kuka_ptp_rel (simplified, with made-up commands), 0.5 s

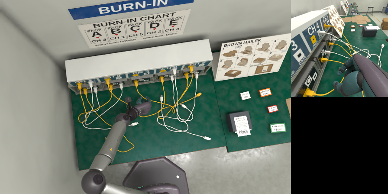R joints -54 67 -56 98 0 23 141, 628 -9 148, 64 -7 -77, -16 -99 -4, 7, tips 15 31 124, 15 63 126, 6 43 74, -10 40 66, -21 39 59. Torso joints 698. Base. Camera 363 34 1581, 18 -4 -98, -17 -99 0

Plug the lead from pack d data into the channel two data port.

PTP_REL {A1 7.95, A2 8.42, A3 1.58, A4 3.85, A5 2.36, A6 -13.84, A7 -0.51}
GRIP(0.0)
SET_thumb({thumb_x 0.1, thumb_y 6.3, thumb_z 0.1})
SET_index({index_x 1.0, index_y -9.5, index_z 0.2})
